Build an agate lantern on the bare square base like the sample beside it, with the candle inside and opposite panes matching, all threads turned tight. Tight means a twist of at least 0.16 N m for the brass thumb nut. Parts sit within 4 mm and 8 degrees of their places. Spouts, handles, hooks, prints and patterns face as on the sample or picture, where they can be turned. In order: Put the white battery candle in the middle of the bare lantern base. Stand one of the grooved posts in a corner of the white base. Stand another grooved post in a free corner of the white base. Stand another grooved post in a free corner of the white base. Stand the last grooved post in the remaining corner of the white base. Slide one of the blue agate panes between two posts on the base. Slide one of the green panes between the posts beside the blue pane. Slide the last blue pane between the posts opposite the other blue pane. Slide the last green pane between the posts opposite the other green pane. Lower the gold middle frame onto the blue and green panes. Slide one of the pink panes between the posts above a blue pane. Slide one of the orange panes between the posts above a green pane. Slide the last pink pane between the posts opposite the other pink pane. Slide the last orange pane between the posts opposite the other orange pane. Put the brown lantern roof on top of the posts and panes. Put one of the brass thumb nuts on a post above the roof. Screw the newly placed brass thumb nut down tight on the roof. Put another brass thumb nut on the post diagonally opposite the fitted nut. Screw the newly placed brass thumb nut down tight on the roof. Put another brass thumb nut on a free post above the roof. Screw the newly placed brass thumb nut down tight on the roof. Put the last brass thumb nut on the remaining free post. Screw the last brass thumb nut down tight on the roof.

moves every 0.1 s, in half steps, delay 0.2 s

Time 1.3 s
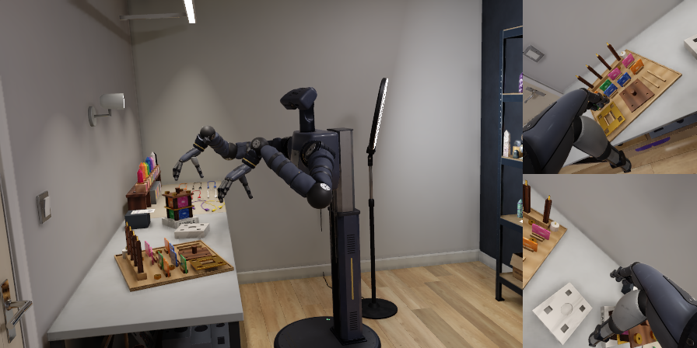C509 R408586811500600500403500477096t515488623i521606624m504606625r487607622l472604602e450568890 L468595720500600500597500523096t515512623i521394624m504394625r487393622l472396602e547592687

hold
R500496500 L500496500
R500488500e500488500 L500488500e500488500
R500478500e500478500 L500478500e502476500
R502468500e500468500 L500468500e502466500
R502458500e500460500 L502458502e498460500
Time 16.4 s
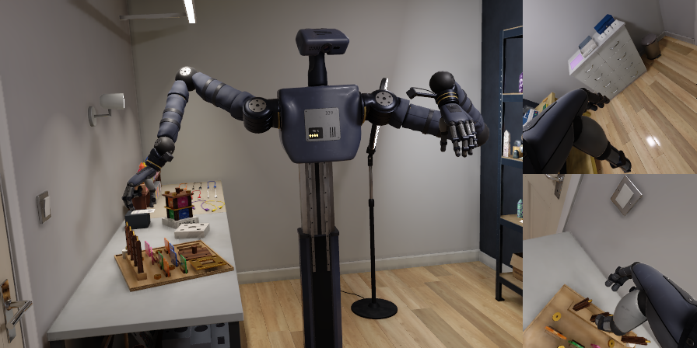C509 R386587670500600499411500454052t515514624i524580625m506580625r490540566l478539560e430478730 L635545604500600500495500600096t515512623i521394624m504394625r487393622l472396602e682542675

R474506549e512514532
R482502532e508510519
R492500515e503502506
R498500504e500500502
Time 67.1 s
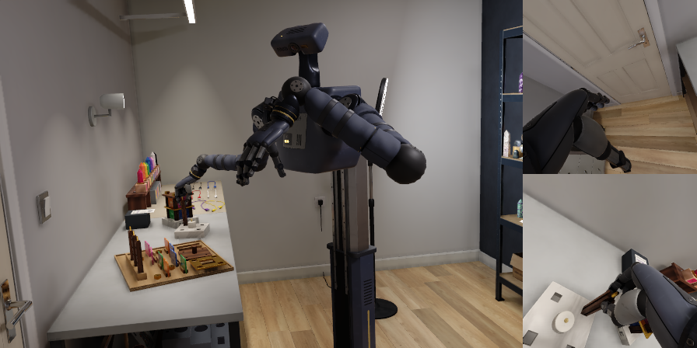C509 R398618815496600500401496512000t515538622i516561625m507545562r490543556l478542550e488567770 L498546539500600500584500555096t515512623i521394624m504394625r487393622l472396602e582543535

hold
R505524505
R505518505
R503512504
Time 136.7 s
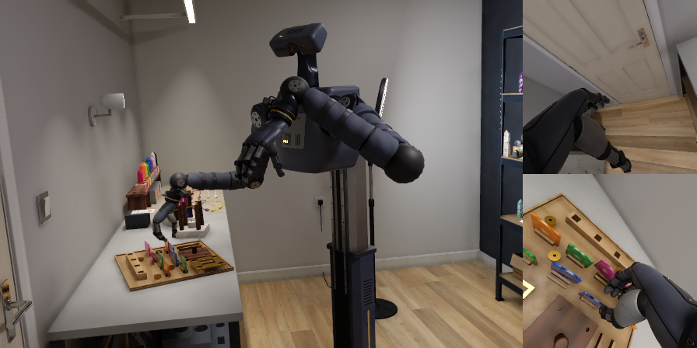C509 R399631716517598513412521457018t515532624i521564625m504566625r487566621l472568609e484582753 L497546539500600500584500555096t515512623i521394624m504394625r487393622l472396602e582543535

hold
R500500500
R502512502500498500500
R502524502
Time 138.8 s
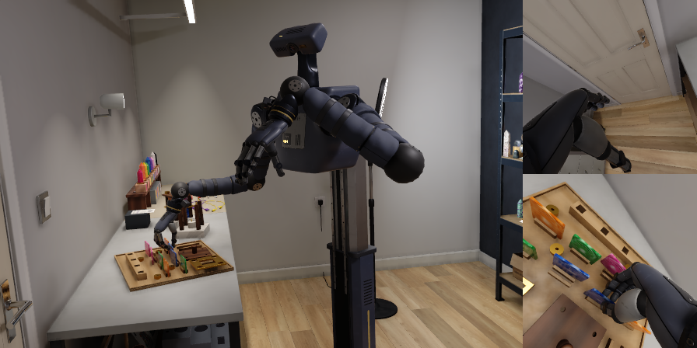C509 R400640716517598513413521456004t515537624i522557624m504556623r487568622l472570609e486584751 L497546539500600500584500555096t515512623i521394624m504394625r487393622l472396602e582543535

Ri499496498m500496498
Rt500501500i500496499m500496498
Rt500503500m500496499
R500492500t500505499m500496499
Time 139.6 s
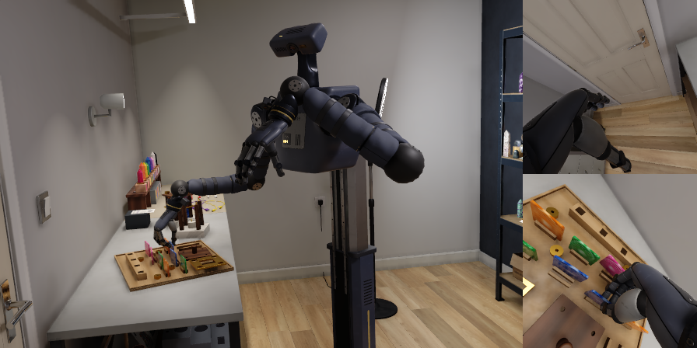C509 R400636716517598513413521456001t515536625i521553623m504551622r487568622l472570609e485583752 L497546539500600500584500555096t515512623i521394624m504394625r487393622l472396602e582543535

R500428530500504500500
R499426556498508500500
R496432578498512498500e506476531
R496442592500516498500
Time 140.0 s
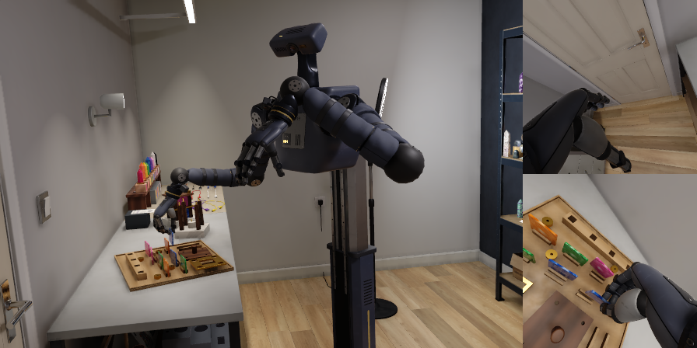C509 R400622723517598512411520459001t515535625i521552623m505550621r487568622l472570609e485579758 L497546539500600500584500555096t515512623i521394624m504394625r487393622l472396602e582543535

R496452598500518498500
R497458602500518498500
R497460602500518498500
R497462602500518498500
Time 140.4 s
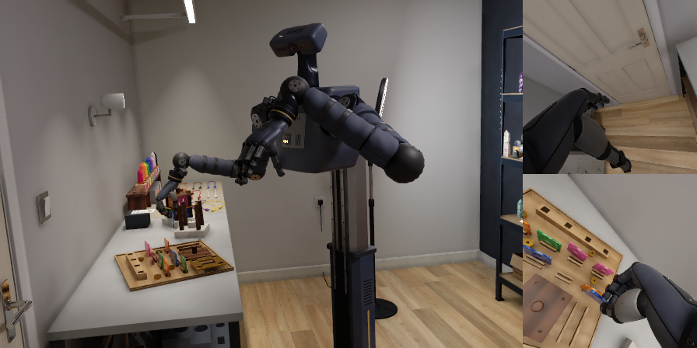C509 R399610744520598509407521471001t515535625i521552623m505550621r487568622l472570609e487574764 L497546539500600500584500555096t515512623i521394624m504394625r487393622l472396602e582543535

R497462604500518498500
R497462604502518498500
R495462602502518498500
R495462602500518498500
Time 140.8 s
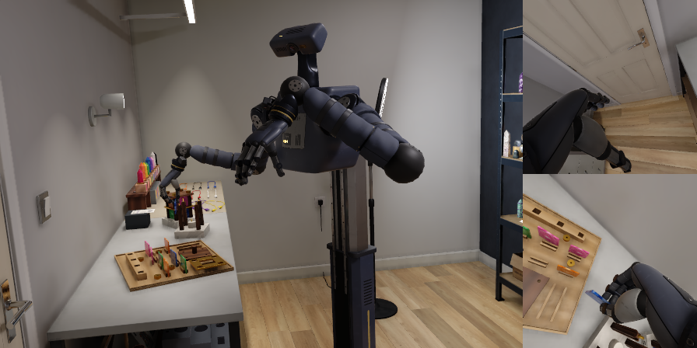C509 R398602767522597506404522484001t515535625i521552623m505550621r487568622l472570609e487568769 L497546540500600500584500555096t515512623i521394624m504394625r487393622l472396602e582543535

R497462602500518498500
R497464602500518498500
R497470602500516498500
R499488591502510500500
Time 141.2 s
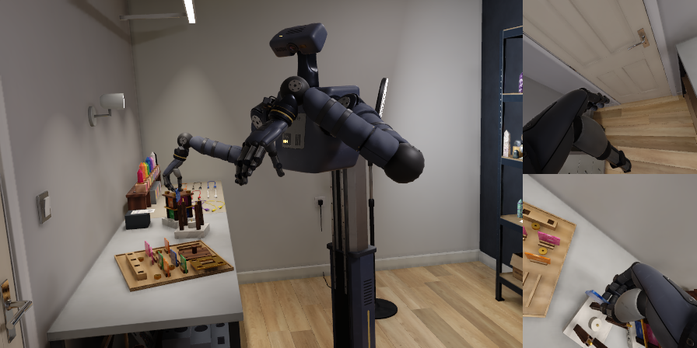C509 R397594790524597502403524497001t515535625i521552623m505550621r487568622l472570609e483561773 L497546539500600500584500555096t515512623i521394624m504394625r487393622l472396602e582543535

R499508574502506500500
R498522546
R497526520
R499518504
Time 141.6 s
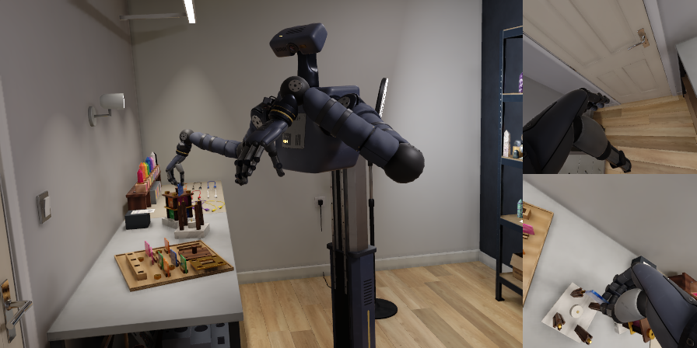C509 R397594806524597500403524503001t515535625i521552623m505550621r487568622l472570609e479556775 L497545540500600500584500555096t515512623i521394624m504394625r487393622l472396602e582543535

hold
hold
hold
R498504500498498498500
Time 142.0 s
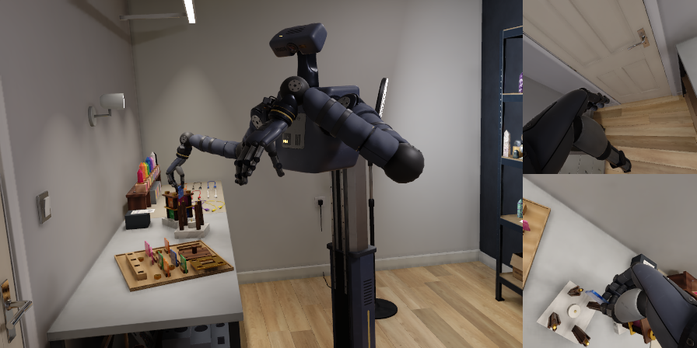C509 R397596806524597501403524503001t515535625i521552623m505550621r487568622l472570609e479557774 L497546539500600500584500555096t515512623i521394624m504394625r487393622l472396602e582543535

R496508499496494498500
R494518497496492498500
R496526498
R498524498
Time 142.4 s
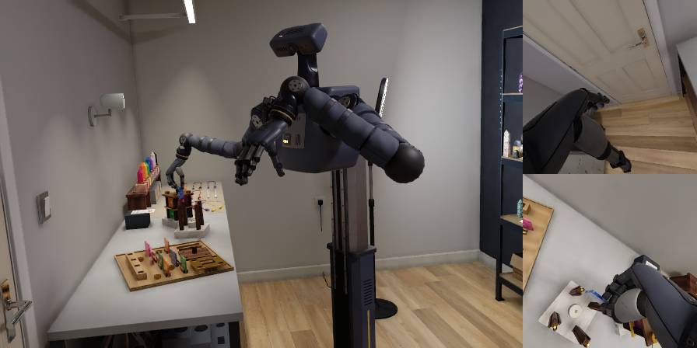C509 R396599806526597500403526499001t515535625i521552623m505550621r487568622l472570609e477556774 L497545540500600500584500555096t515512623i521394624m504394625r487393622l472396602e582543535

R500518500500498500500
R502514500
R500514500500500500500
R500514500
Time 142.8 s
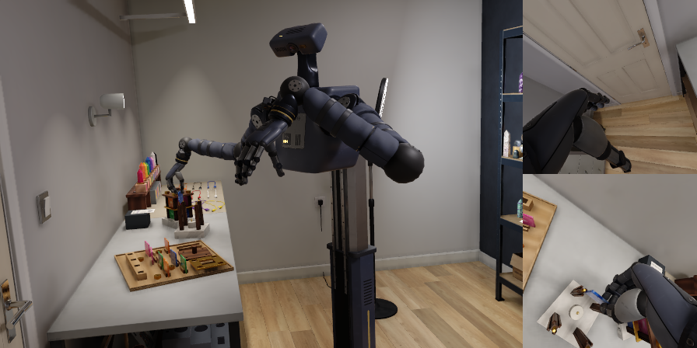C509 R396603806526597500403526497001t515535625i521552623m505550621r487568622l472570609e476557773 L497546540500600500584500555096t515512623i521394624m504394625r487393622l472396602e582543535

R500512500
R502518500
R502524500
R502536500
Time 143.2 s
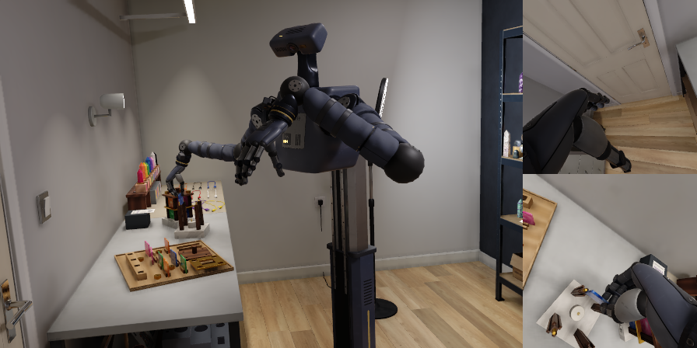C509 R396606806526597500403526497001t515535625i520551623m505550621r487568622l472570609e476558773 L497546539500600500584500555096t515512623i521394624m504394625r487393622l472396602e582543535

R502548500
R500558500
R502564500
R502564500t500503499i500495498
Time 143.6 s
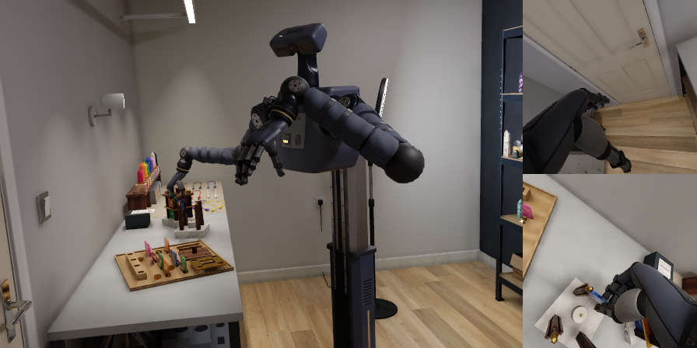C509 R396617806526597500404526497001t515535625i520551623m505550621r487568622l472570609e475561770 L497546539500600500584500555096t515512623i521394624m504394625r487393622l472396602e582543535

R502558500m500496498
R502546500t499502499
R504536501i500495498m500496498
R504524501t499505498m500496497
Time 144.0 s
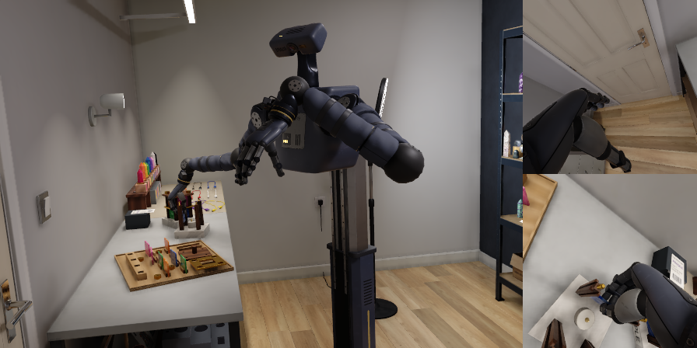C509 R396629806526597500404526497001t515534625i521551623m505549620r487568622l472570609e472563767 L497546540500600500584500555096t515512623i521394624m504394625r487393622l472396602e582543535

R502516500t499507498i500495498
hold
hold
Rt501504499i499496498m500499500
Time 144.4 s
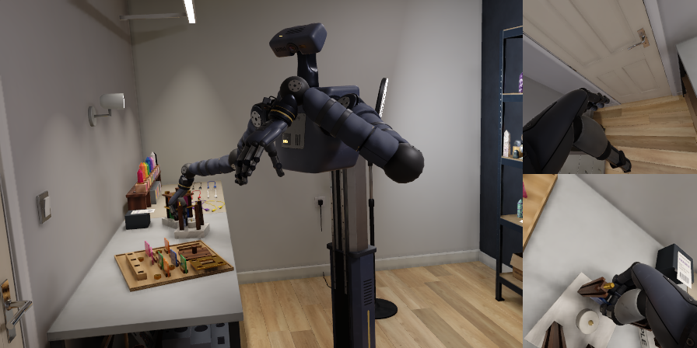C509 R396633806526597500403526497001t514533625i521550622m505549620r487568622l472570609e471563766 L497546539500600500584500555096t515512623i521394624m504394625r487393622l472396602e582543535

Rt501507499i499495498
Rt501495500i500502501m500505503
Rt502496499i500502500m500503501
R502500500t503498499i500502500
Rt501495500i500502500m500503500
Rt499495500i500502500
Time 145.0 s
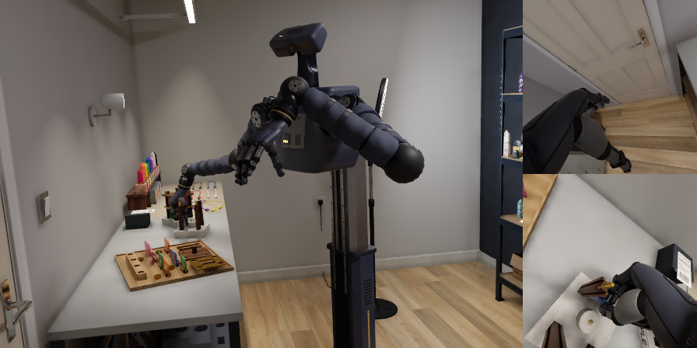C509 R397633806526597500404526498007t516531624i521552623m505552622r487568622l472570609e471564766 L497546539500600500584500555096t515512623i521394624m504394625r487393622l472396602e582543535

Rt498495500i501502500m500503501
Rt498498500i501502500m500504501
Rt499500500i500504501m500504502
Rt499501500i500505502m500505502
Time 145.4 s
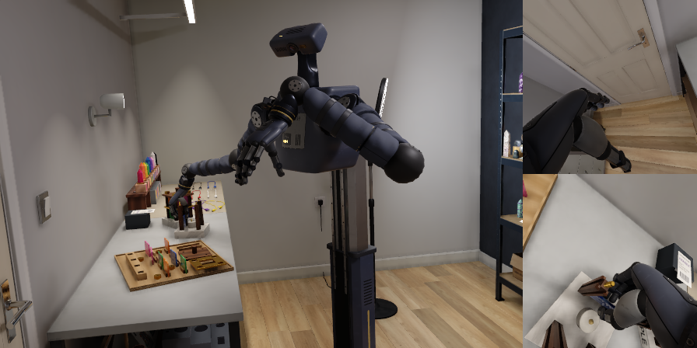C509 R397633806526597500404526498014t516526624i522554623m505555622r487568622l472570609e471564766 L497546540500600500584500555096t515512623i521394624m504394625r487393622l472396602e582543535

Ri499505502m499505502
Rt500501500i500504501
Rt500501500
Ri500502500
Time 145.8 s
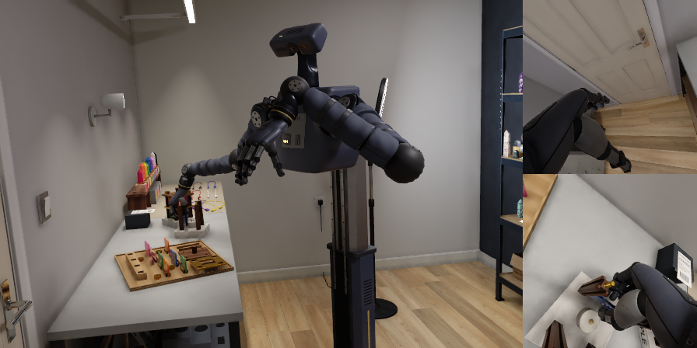C509 R397633806526597500403526497019t515527624i521560625m504561625r487568622l472570609e471564766 L497546540500600500584500555096t515512623i521394624m504394625r487393622l472396602e582543535

R500496500
R500482500
R500462500
R502444500
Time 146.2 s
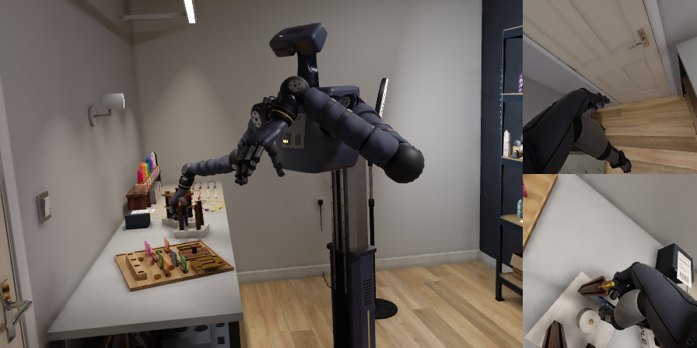C509 R397632806526597500403526497020t515527624i521562625m504562625r487568622l472570609e472563767 L497546539500600500584500555096t515512623i521394624m504394625r487393622l472396602e582543535

R502432500
R500424500
R500422498
R501424494
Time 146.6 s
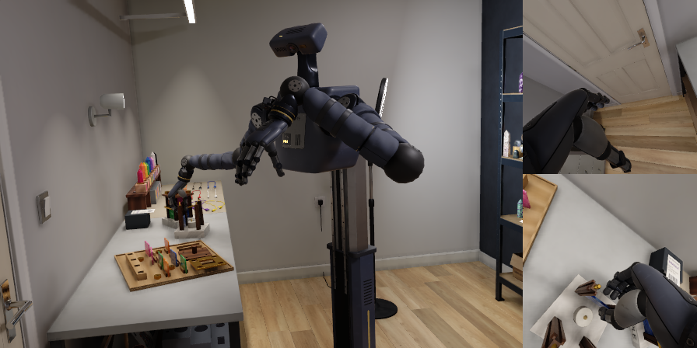C509 R397619806526597500403526498020t515527624i521562625m504562625r487568622l472570609e476561770 L497546540500600500584500555096t515512623i521394624m504394625r487393622l472396602e582543535

R500430484
R498452449500498500500
R497480413500494500500e527522495
R497506395500492500500e526530489
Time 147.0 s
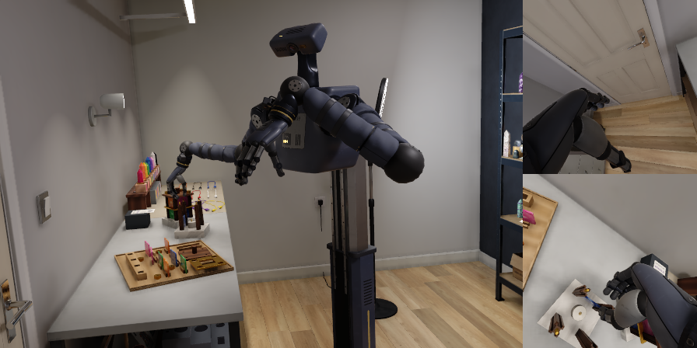C509 R397603803526597500403526497020t515527624i521562625m504562625r487568622l472570609e479560773 L497545540500600500584500555096t515512623i521394624m504394625r487393622l472396602e582543535

R498518391500490500500
R498524391500488502500
R497526393500486502500
R497526393500486502500
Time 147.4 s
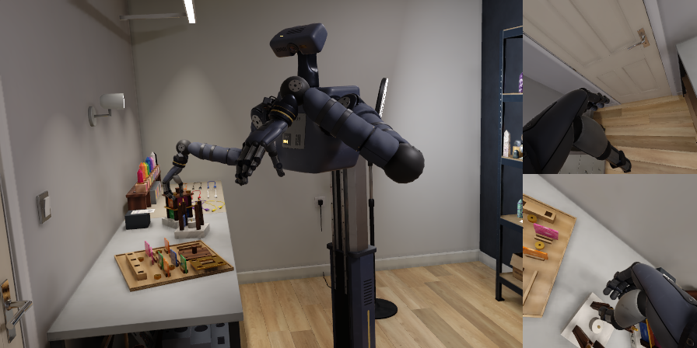C509 R396605780525597503404525491020t515527624i521562625m504562625r487568622l472570609e484567769 L497546539500600500584500555096t515512623i521394624m504394625r487393622l472396602e582543535

R497524393500486502500
R498524391500486502500
R499526393500486502500
R497524393500486502500
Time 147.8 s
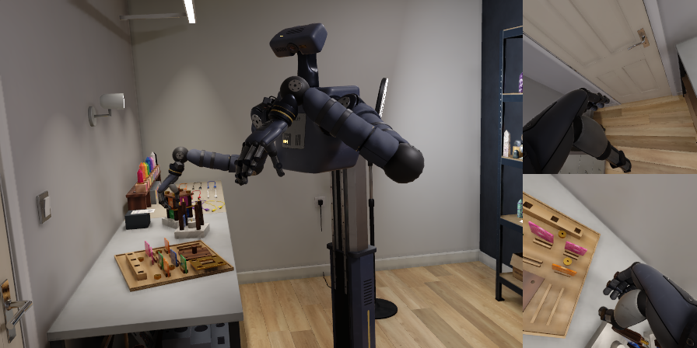C509 R396610757523597507405524481020t515527624i521562625m504562625r487568622l472570609e485572765 L497545540500600500584500555096t515512623i521394624m504394625r487393622l472396602e582543535

R497524393500486502500
R497526393500486502500
R499526393500486502500
R499524393500486502500
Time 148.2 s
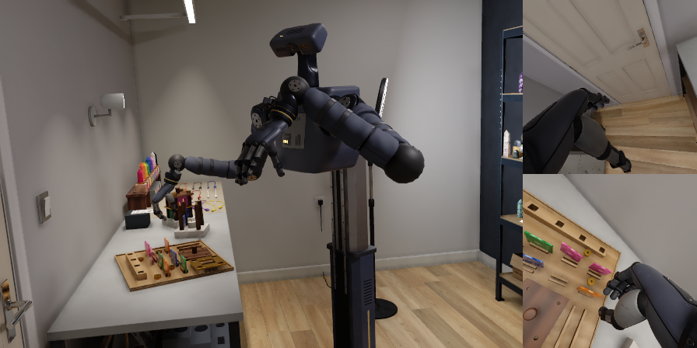C509 R395616733521597510407523471020t515527624i521562625m504562625r487568622l472570609e481577759 L497546539500600500584500555096t515512623i521394624m504394625r487393622l472396602e582543535

R497524395500488502500
R497524395500488502500
R499526397500490502500
R497528409500494502500
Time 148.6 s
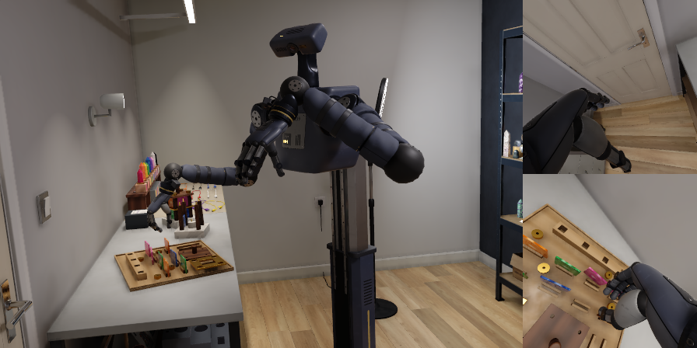C509 R395622710519597512410522462020t515527624i521562625m504562625r487568622l472570609e475581750 L497546539500600500584500555096t515512623i521394624m504394625r487393622l472396602e582543535

R499530427498496502500
R500530454
R501526476
R501516492500500500500
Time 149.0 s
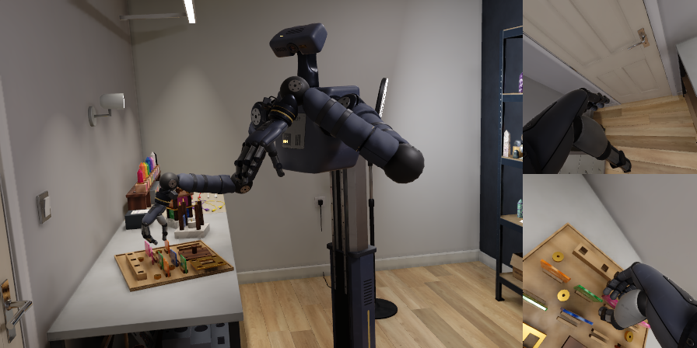C509 R394628691517598513412521457020t515527624i521562625m504562625r487568622l472570609e472586740 L497546539500600500584500555096t515512623i521394624m504394625r487393622l472396602e582543535

hold
R500500500
hold
R500502500
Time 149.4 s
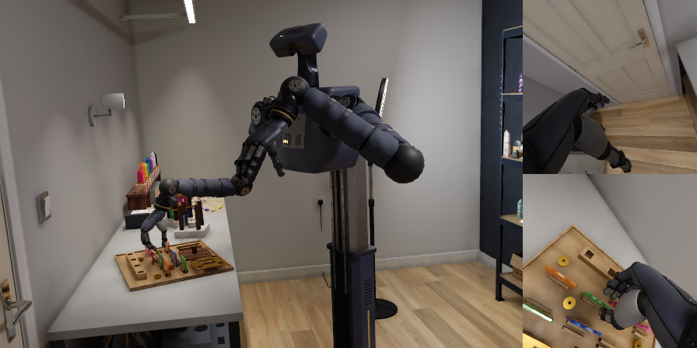C509 R394631689517598513412521457020t515527624i521562625m504562625r487568622l472570609e473586739 L497546539500600500584500555096t515512623i521394624m504394625r487393622l472396602e582543535

R500512502
R500524502500498500500
R500530500
R500530500
R500526500
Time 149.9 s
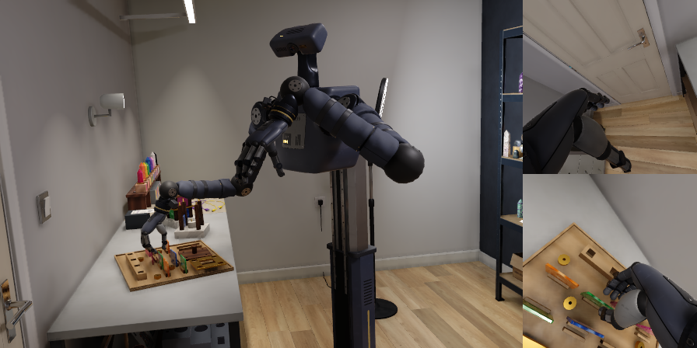C509 R394635689517598513412521457020t515527624i521562625m504562625r487568622l472570609e473587738 L497546539500600500584500555096t515512623i521394624m504394625r487393622l472396602e582543535

R502520502
R500510500
R500504500
hold
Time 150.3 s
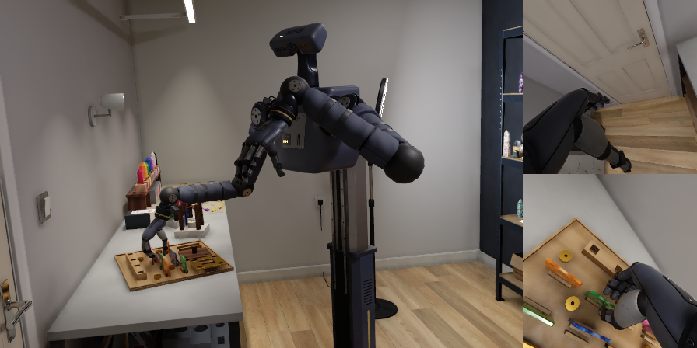C509 R394640689517598513412521457020t515527624i521562625m504562625r487568622l472570609e474587738 L497546539500600500584500555096t515512623i521394624m504394625r487393622l472396602e582543535

hold
Rt499504500i500497499m500495498
hold
Rt499504501i500497500
Rt500505500i500498500m500496499
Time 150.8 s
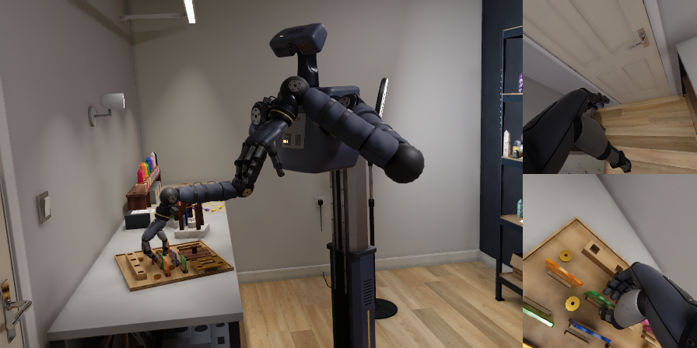C509 R394640689517598513412521457015t514530624i521560624m504559623r487568622l472570609e474587738 L497546539500600500584500555096t515512623i521394624m504394625r487393622l472396602e582543535

Rt501506500i500497500m500496499
Ri500496499
Ri500496499m501496499
Ri500496499m501496499
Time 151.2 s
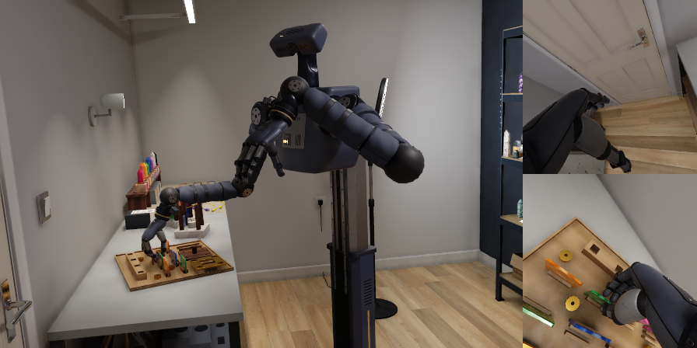C509 R394640689517598513412521457005t515536625i521557624m504554622r487568622l472570609e474587738 L497546539500600500584500555096t515512623i521394624m504394625r487393622l472396602e582543535

Ri500496499m501496498
Ri500496499m500495498
Ri499496498m500495497
Ri499495498
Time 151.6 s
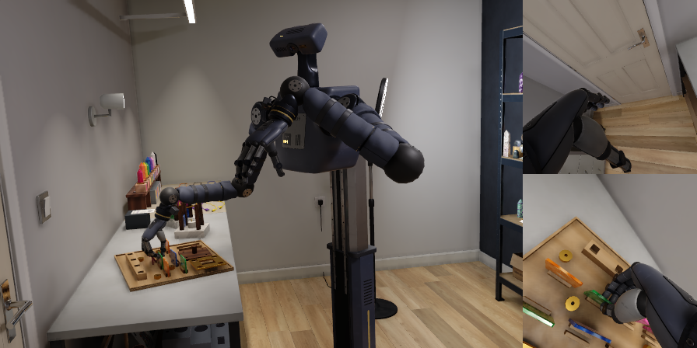C509 R394640689517598513412521457002t515535625i521553623m505552622r487568622l472570609e474587738 L497546539500600500584500555096t515512623i521394624m504394625r487393622l472396602e582543535

R500498500i499495498m500495497
R500492500t500503499
R500482500
R500472500
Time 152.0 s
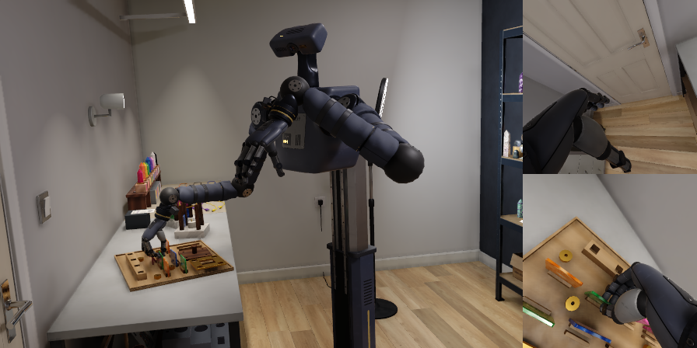C509 R394639689517598513412521457001t515533625i520550622m504549620r487568622l472570609e474587738 L497546539500600500584500555096t515512623i521394624m504394625r487393622l472396602e582543535

R499462504
R501448520498504500500
R505440539498510500500
R509446560500520500500
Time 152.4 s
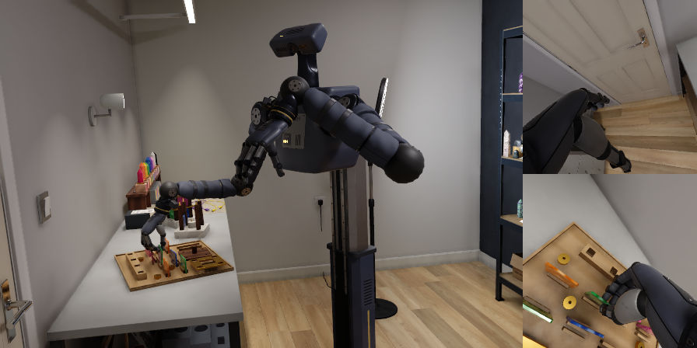C509 R394631691517598512412521458001t515533625i520550622m504548620r487568622l472570609e473586740 L497546539500600500584500555096t515512623i521394624m504394625r487393622l472396602e582543535

R511456574500530498500
R509468574500536498500
R506476565500538498500
R507482557500536498500
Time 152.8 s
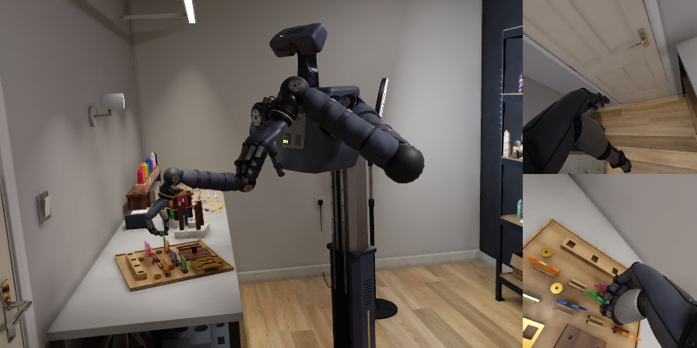C509 R396621706519598508405521477001t515533625i520550622m504547619r487568622l472570609e477583748 L497545540500600500584500555096t515512623i521394624m504394625r487393622l472396602e582543535

R507482555502536498500
R507482555502536500500
R507482557500536500500
R507484557500536498500
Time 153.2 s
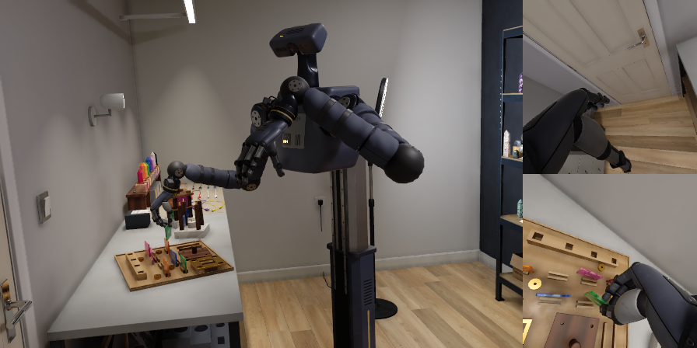C509 R398617718521598502402521504001t515533625i520550622m504547619r487568622l472570609e482584750 L497546539500600500584500555096t515512623i521394624m504394625r487393622l472396602e582543535

R507484555500538498500
R507482555500538500500
R507482555500536500500
R507482555500536498500
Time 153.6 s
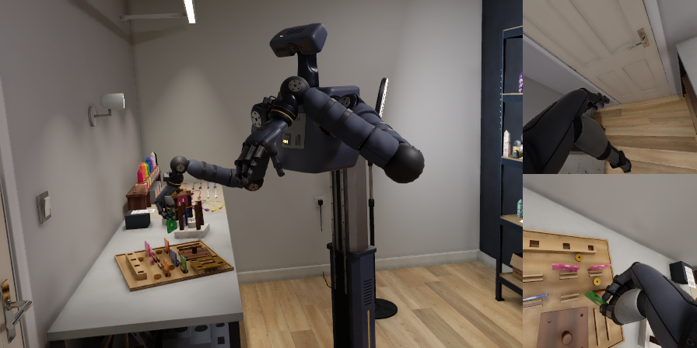C509 R399613730521598495408522532001t515533625i520550622m504547619r487568622l472570609e484584751 L497546540500600500584500555096t515512623i521394624m504394625r487393622l472396602e582543535

R509482558500536498500
R507482557500536500500
R507484557500536500500
R507482555500536498500
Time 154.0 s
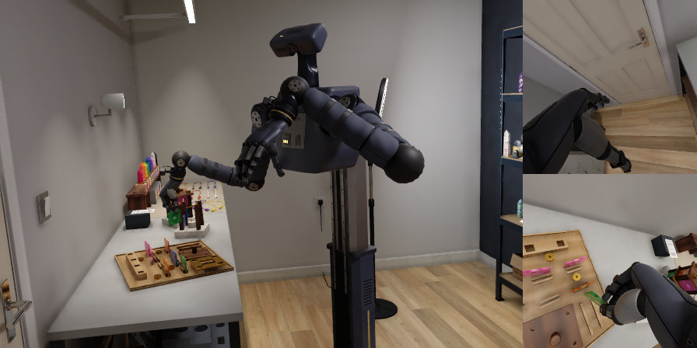C509 R401609743520597489420522556001t515533625i520550622m504547619r487568622l472570609e485584751 L497546539500600500584500555096t515512623i521394624m504394625r487393622l472396602e582543535

R509482556500536498500
R509482556500536500500
R507482555502536500500
R507482555502536500500
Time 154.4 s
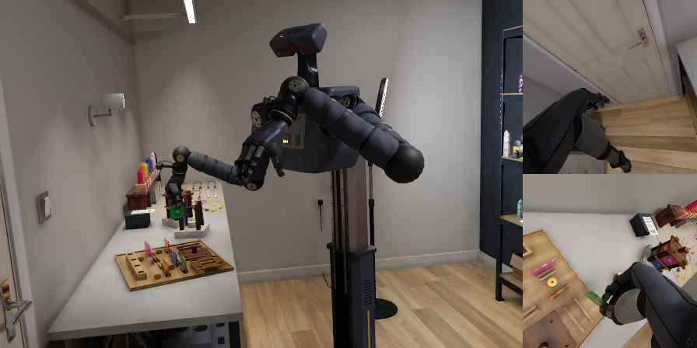C509 R403605755516597483439523575001t515533625i520550622m504547619r487568622l472570609e484584751 L497546539500600500584500555096t515512623i521394624m504394625r487393622l472396602e582543535

R507482555500536500500
R509482556498536500500
R509482556500538498500
R509482556500538498500
